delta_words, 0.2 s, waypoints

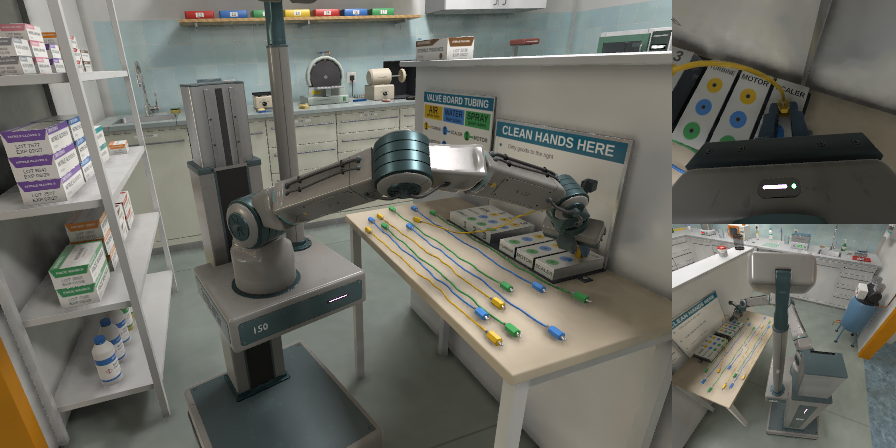R 547 434 850, 51 74 43, 66 -2 -75, 16. Base. Camera 1193, -2 37 93, 100 5 0

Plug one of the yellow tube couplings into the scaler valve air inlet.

R down 5 tipnear 1 tipleft 1 close 16 B500500500
